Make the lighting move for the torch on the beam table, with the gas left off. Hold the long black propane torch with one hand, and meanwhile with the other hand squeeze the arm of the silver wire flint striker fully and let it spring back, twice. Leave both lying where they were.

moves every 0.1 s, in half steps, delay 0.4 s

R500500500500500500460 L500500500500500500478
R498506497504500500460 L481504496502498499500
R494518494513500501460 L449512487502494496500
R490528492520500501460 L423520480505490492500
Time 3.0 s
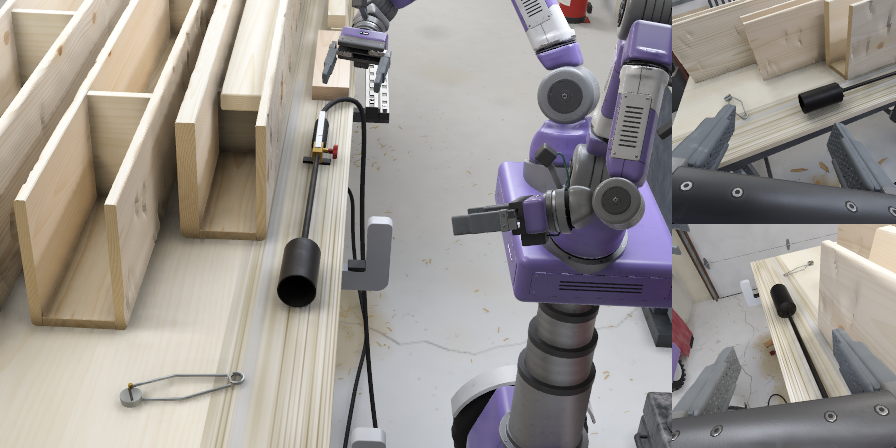C532 R514713723477536410403495523094e589652761 L555708588408532525536538585094e623635623

R489534490523500502468 L406522475506488491500
R489536490525500503500 L398524475506486491500
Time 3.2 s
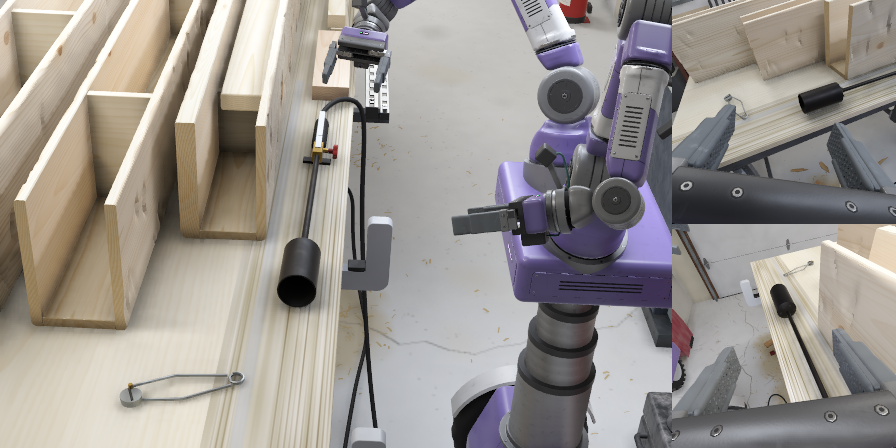C532 R514713723477537410403495523094e589652761 L554708588408532524536538586094e623635623

R489536490527502502500 L396526474505486490500
R489536490525502503500 L397528473505484490500
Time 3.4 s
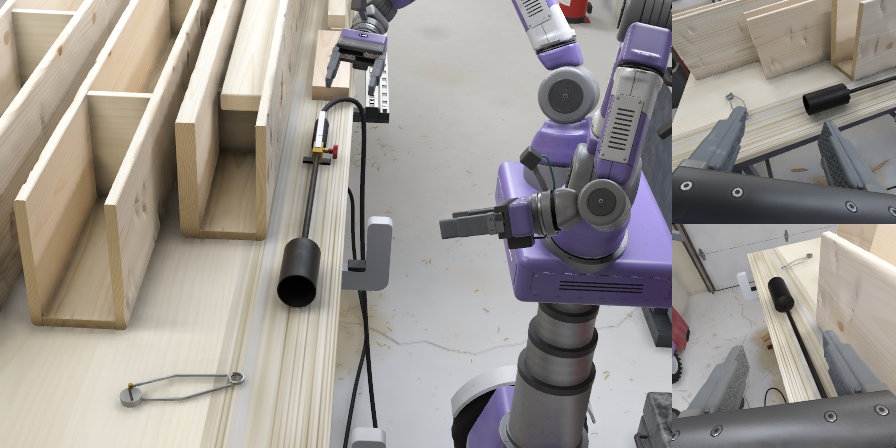C532 R513716722476542412403493523069e589652761 L547710586408533522534536587072e623636621

R488536493525500503500 L397528473506484491500
R488536493527500502500 L397530473507484488500
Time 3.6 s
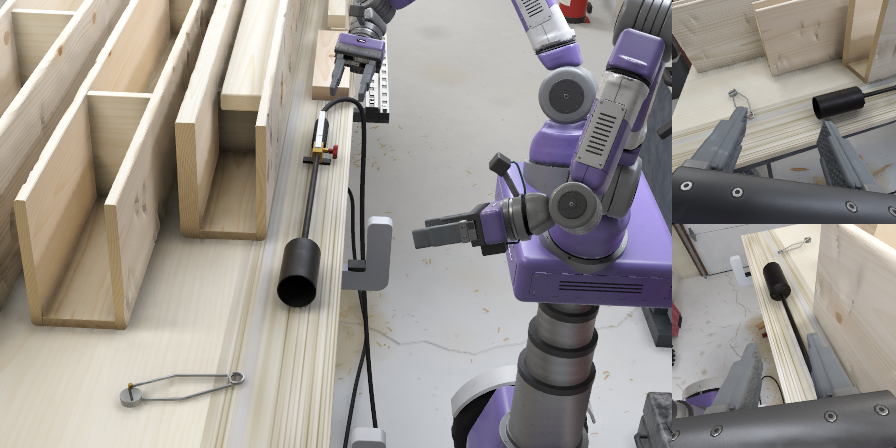C532 R512720721476549416403490522044e589651759 L537713583409536519531532589072e621637616

R488534493527502502500 L397532473507482488500
R490534495525502503500 L400532474507482488500
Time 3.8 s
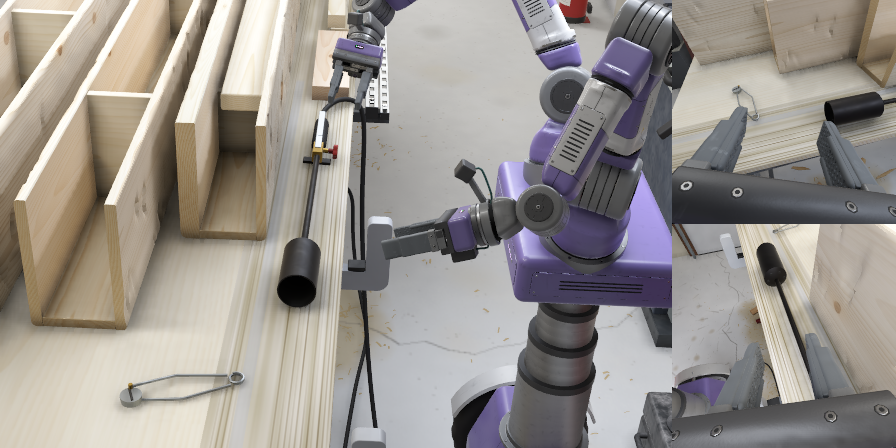C532 R511724720475557422403487522044e589650758 L525716580409539515528529591072e618639609

R490534495525500503500 L400534474509480487500
R491532496524500501500 L407532474509480487500e443550456
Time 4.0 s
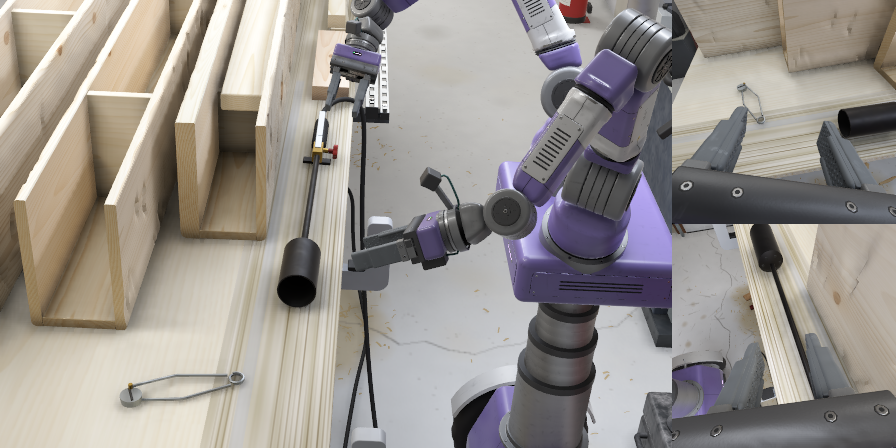C532 R509728719474565428403484520044e588650756 L514719577410542511524526594072e614642603

R492526498522500500500 L418530476507482488500
R493522497520500501500 L428530477507484488500
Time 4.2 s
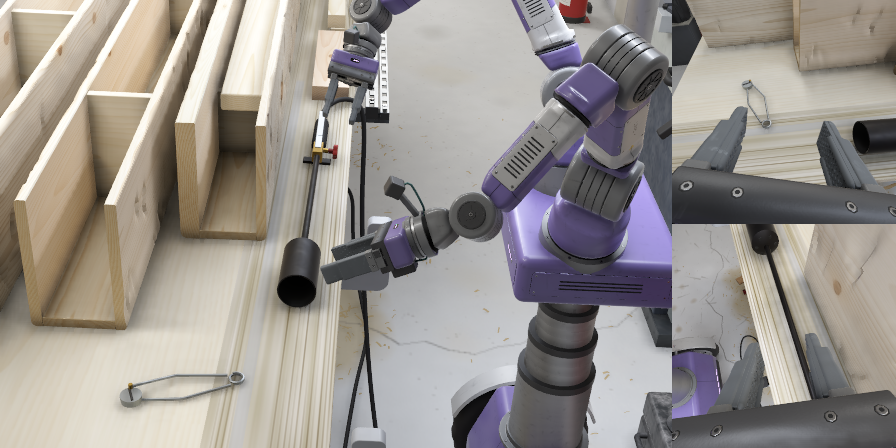C532 R508732718473571435404481519044e587650755 L502723575411546507519522596072e608646596

R493522497518500503500 L429532479507484488500
R492524498518500503500 L431532478507482488500
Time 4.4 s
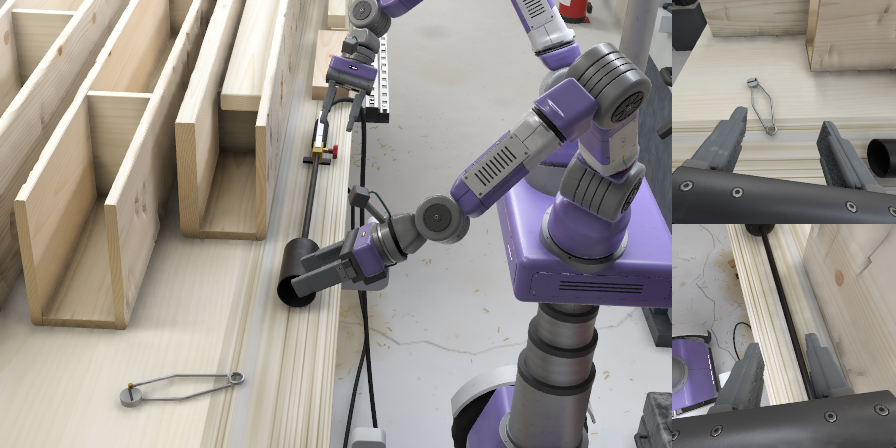C532 R507735718473577442404479517044e586649753 L491727572413550502513517598072e601651591

R491524501520502501500 L429532481509482487500
R493524500520502501500 L432538479510478486500e401534564
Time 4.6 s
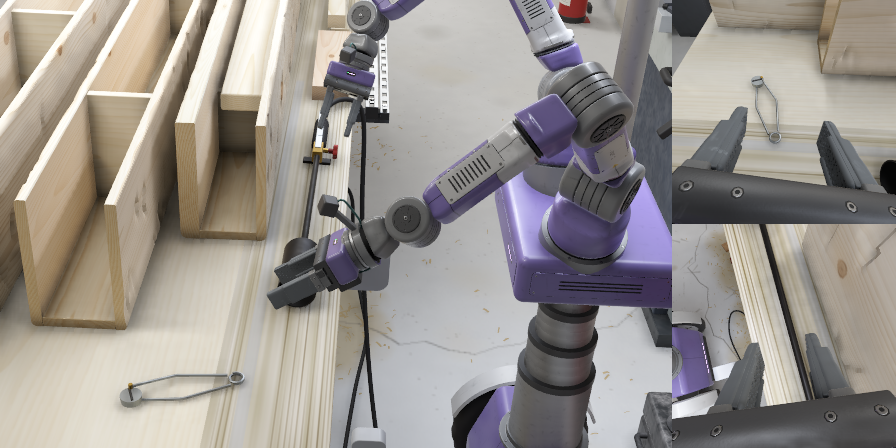C532 R506738718473581449404477515044e585649751 L483730569416554499507514599072e595657587

R493524497520500501500 L437542479509476485500
R492526498522500500500 L441548478510474482500
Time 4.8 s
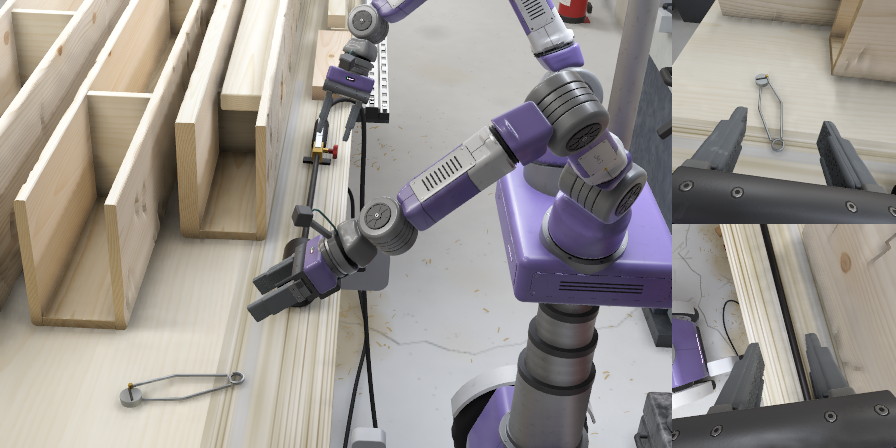C532 R505741717472584455404475513044e584649749 L476734567418558495502511599072e587661587

R489528502524500501500 L444550483511472481500
R489526502523500502500 L459548488510474482500
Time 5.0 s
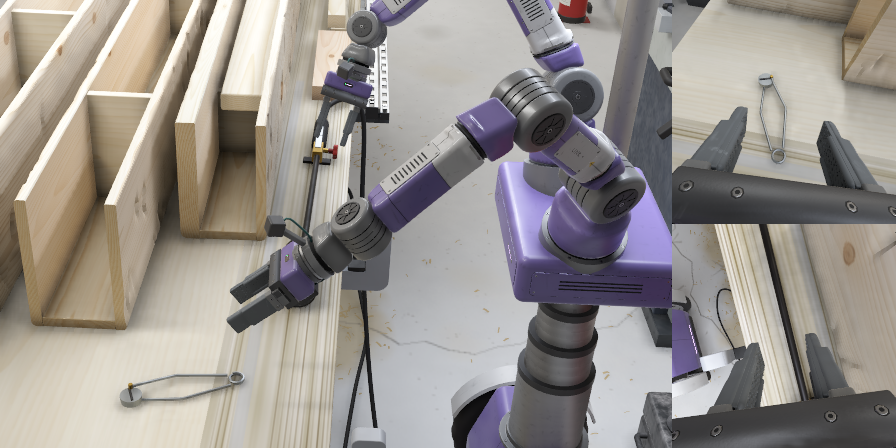C532 R504743717471587462404473512044e583649746 L468738565422562492495507600072e576663594

R493520500518500503500 L476540492507478486500
R497510499513500501500 L490524495506486491500
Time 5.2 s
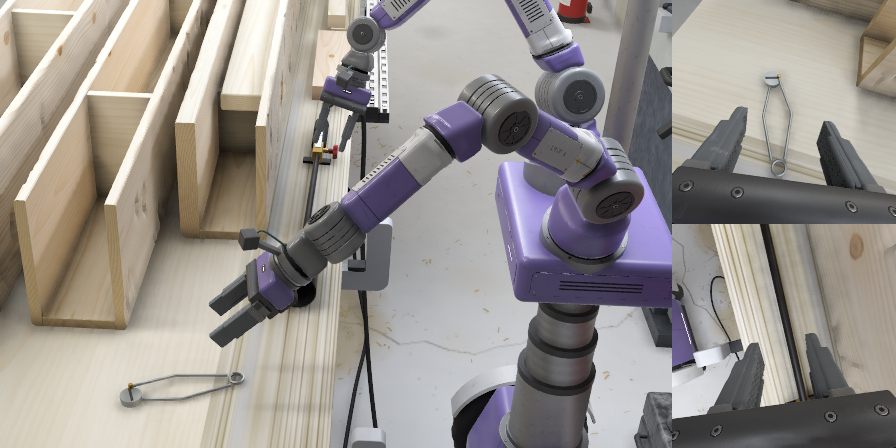C532 R504746717470590468405472510044e581649743 L461743562427567488486504599072e565668601

R500504500 L497510499502494496500
hold
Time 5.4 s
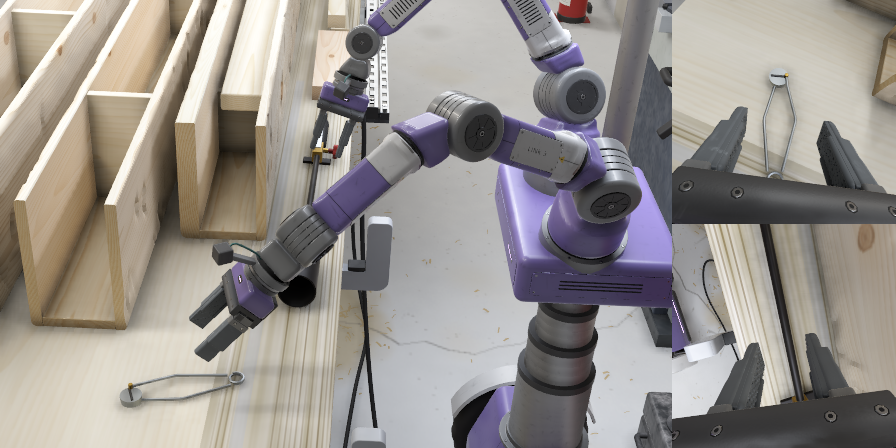C532 R502750717470592477405471507044e579649738 L455749561434573484476501597072e555677608

hold
R500504500 L497504499
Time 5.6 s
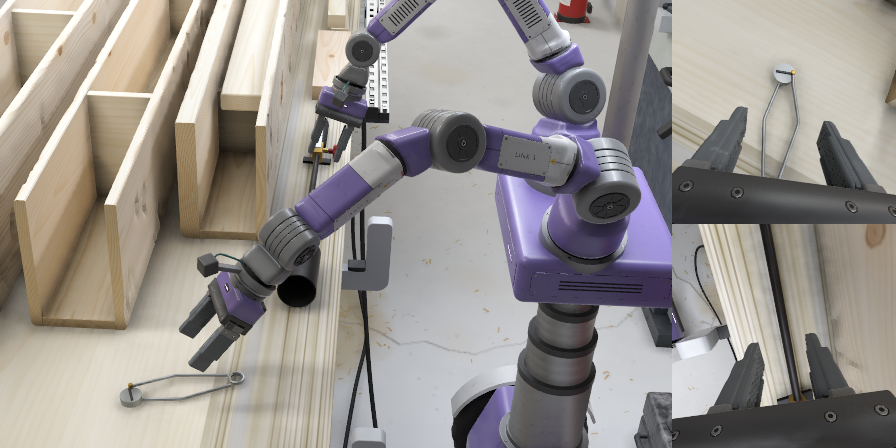C532 R502751717469593483405469505044e578649734 L453753560439577481470499595072e549685612

R493522497500502500500 L489520498499500503500
R485542495 L481540496
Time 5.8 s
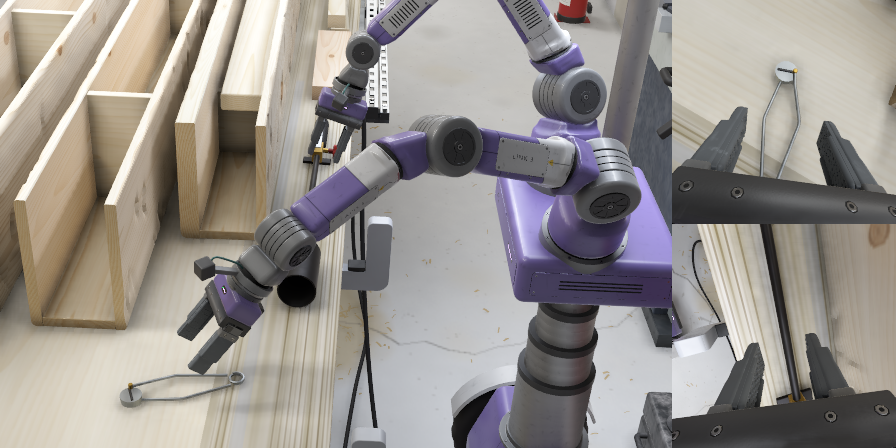C532 R502752717469594484405469505044e577649733 L453753560440577481468499595072e548688612

R480556491 L475556495
R480560491 L477560493
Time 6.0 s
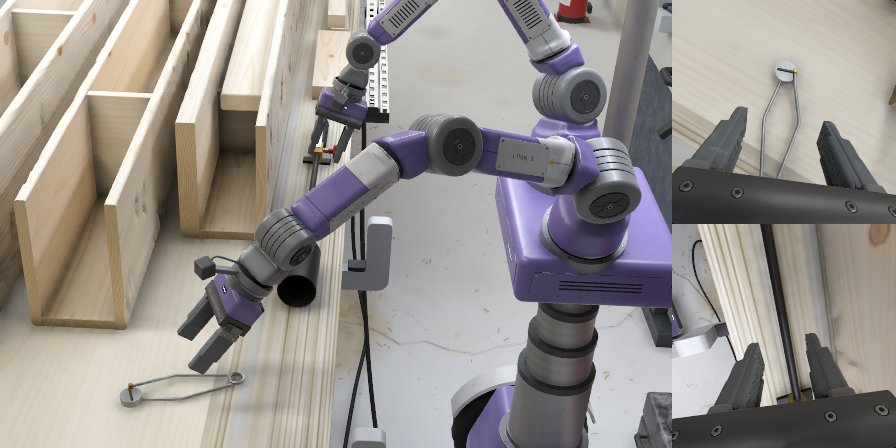C532 R502752717469594484405469505044e577649733 L453753560440577480468499595072e548688612

R486546493 L484544494499500503500
R491526496 L491526496
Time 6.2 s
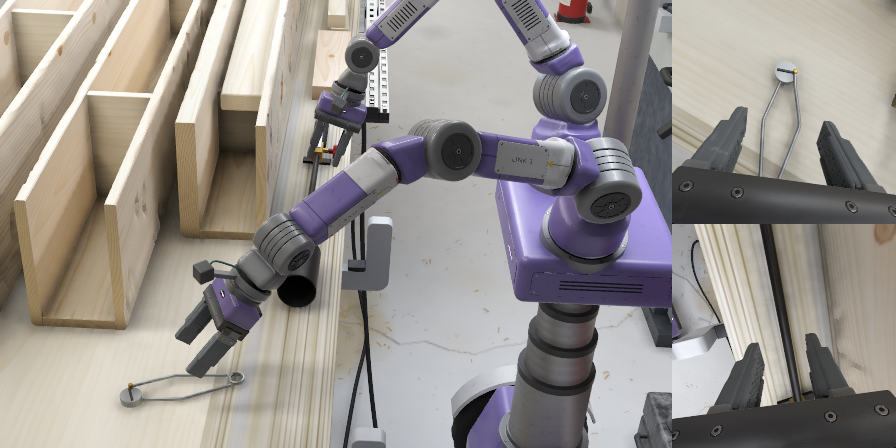C532 R501755717469594484405469506044e576650732 L452756560439577480468499595072e548690612

R496510498 L496510500
hold
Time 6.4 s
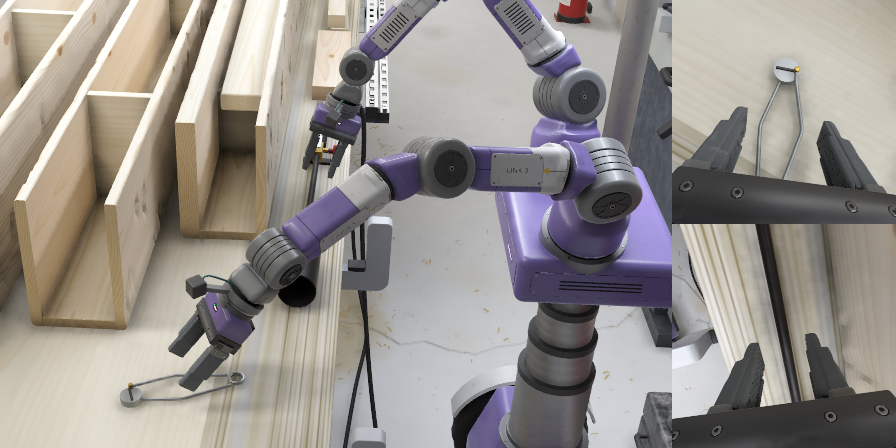C532 R498762716469594484405470506044e571653732 L449763559439577480468499595072e546697610

R500500500
hold
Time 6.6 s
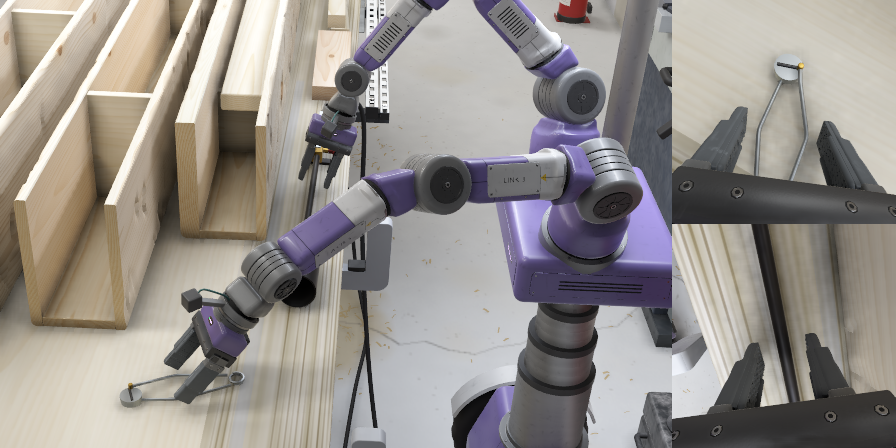C532 R497766715469594484405470506044e567657731 L447767558438576480468499595072e545703609

R500500500500500500460
R500504500500500500460 L502506499
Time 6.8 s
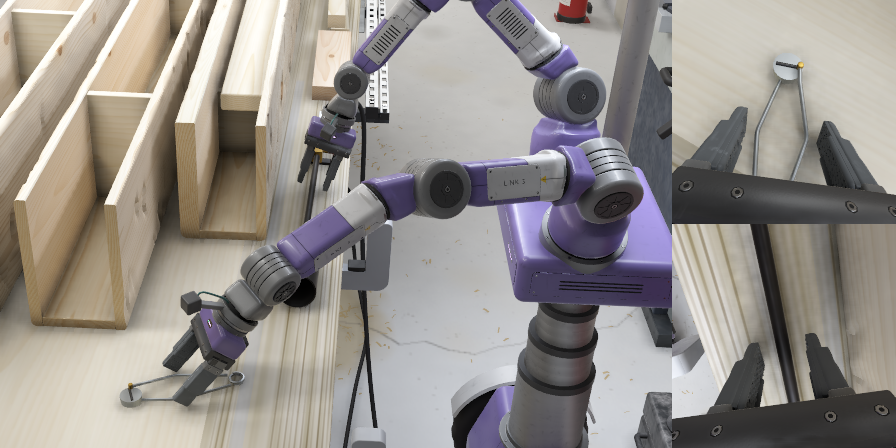C532 R497767715469594484405469506044e566658731 L447768558438576480468499595072e545705608

R497506499500500500460 L502512499
hold
R499502498500500500472
hold
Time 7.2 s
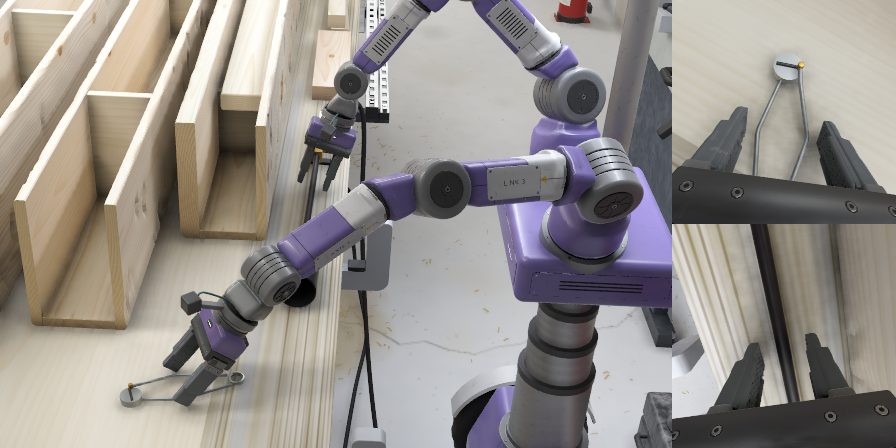C532 R497767715469594484405469506044e566658731 L447768558438576480468499595072e545705608

hold
hold
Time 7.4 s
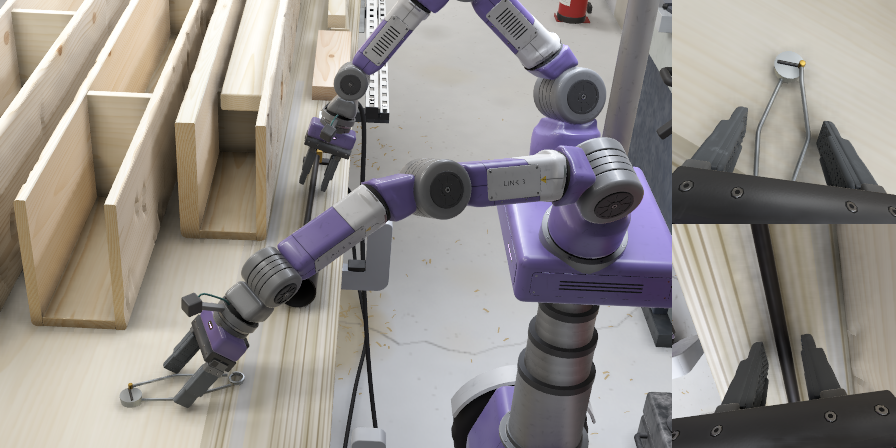C532 R496767715469594484405469506028e566658731 L447769558438576480468499595072e545705608

hold
R502488499
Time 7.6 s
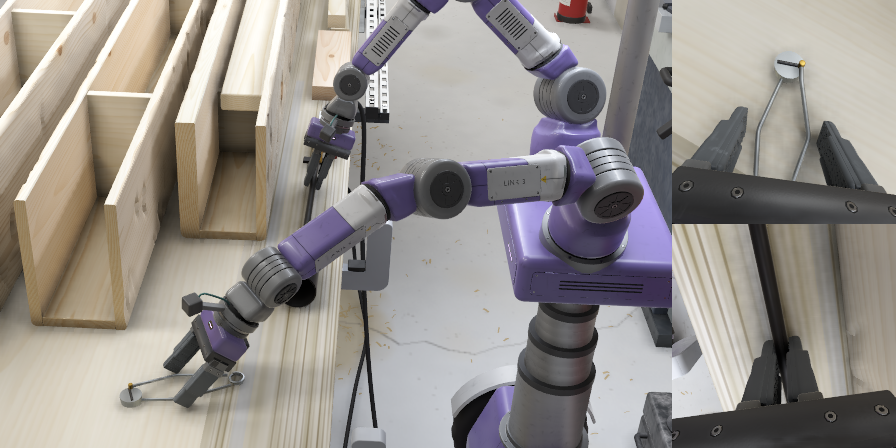C532 R496767715468594484405469506013e566658731 L447769558438576480468499595072e545705608

R502472499
R494454499
R495450496
R498462501
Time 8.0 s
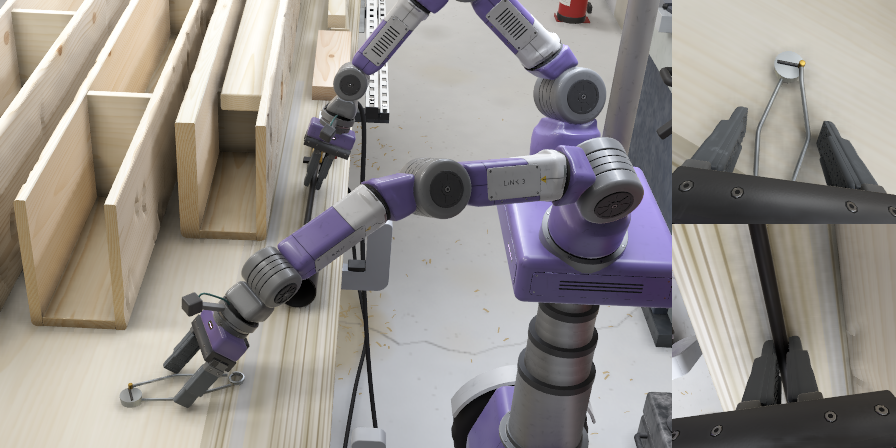C532 R496767715468594484405469506013e566658731 L447769558438576480468499595072e545705608

R500482500
hold
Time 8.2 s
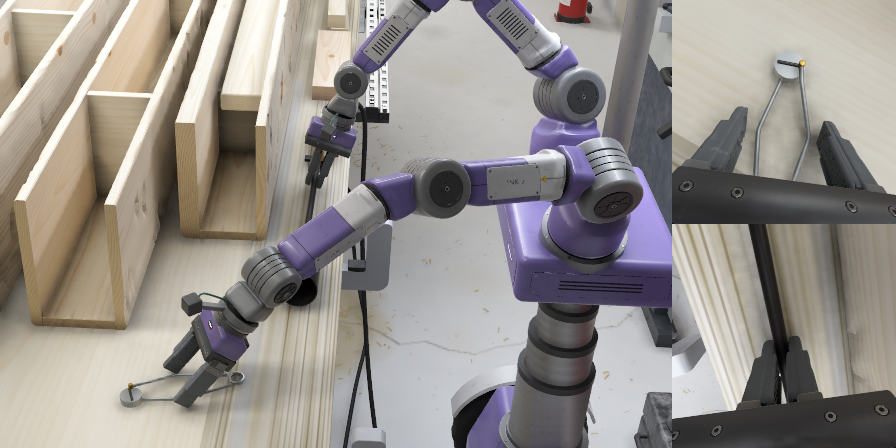C532 R497766715469594485405470506013e567657730 L447769558438576479468500595072e545705608

hold
hold
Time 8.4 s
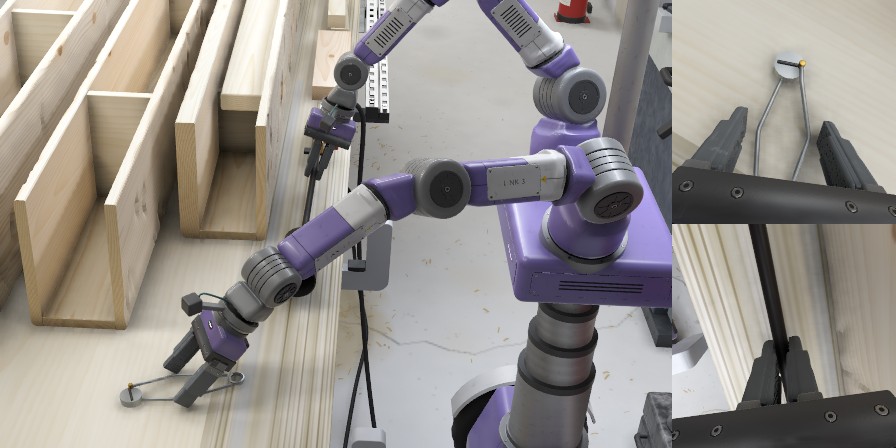C532 R496761715469594484405470506013e569655730 L447769558438576479468499595072e545705608

hold
hold
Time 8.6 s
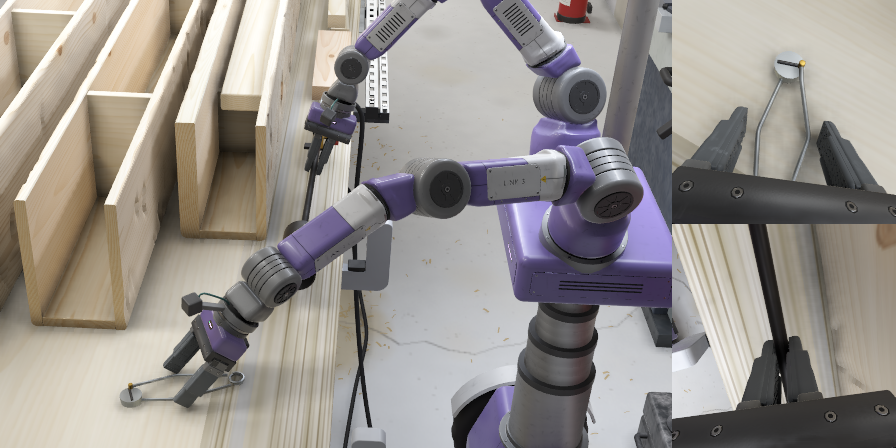C532 R496759715469594484405469507013e570654730 L447769558438576479468499595072e545705608

hold
hold
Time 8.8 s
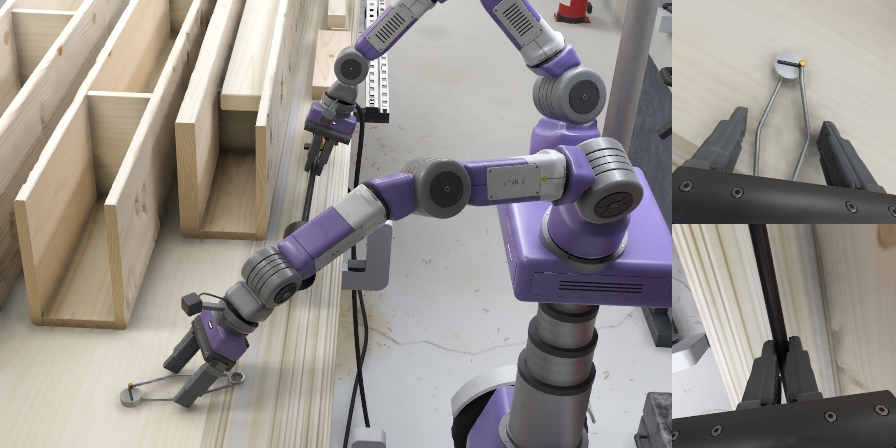C532 R496759715469594484405469507013e570654730 L447769558438576479468500595072e545705608

hold
L500508500502500499460
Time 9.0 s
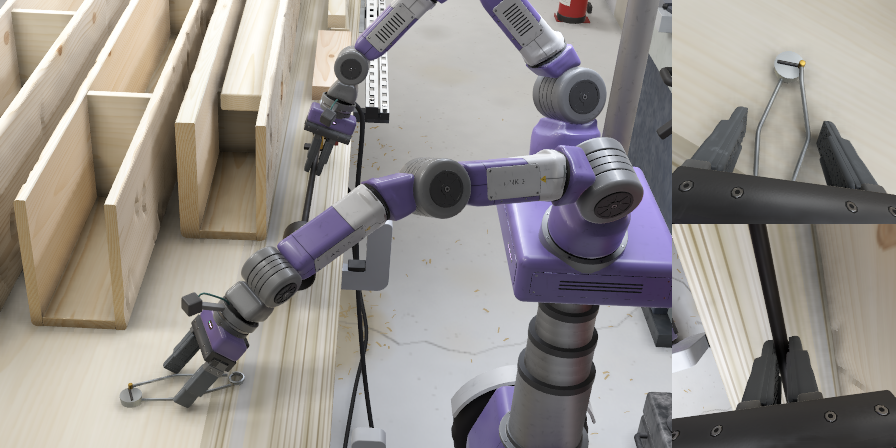C532 R496759715469594484405469507013e570654730 L447769558438576479468500595072e545705608

L500508500502500499460
L500508500502500499460
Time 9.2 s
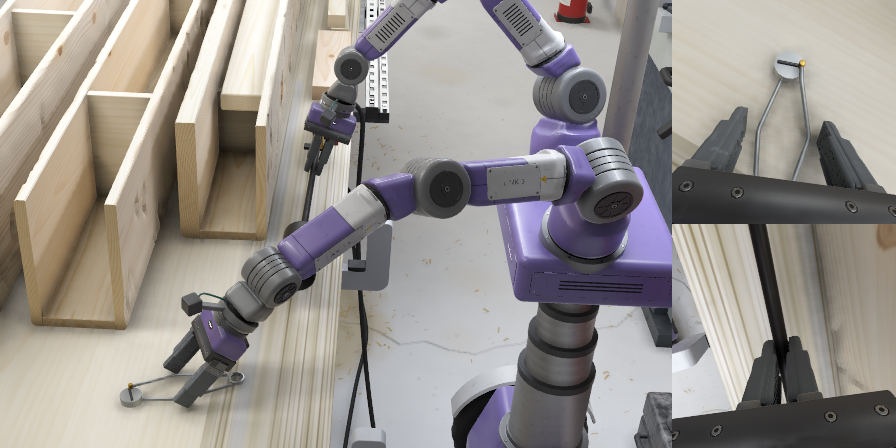C532 R496759715469594484405469507013e570654730 L447769558438576479468500595072e545705608

L499508503503502501464
hold
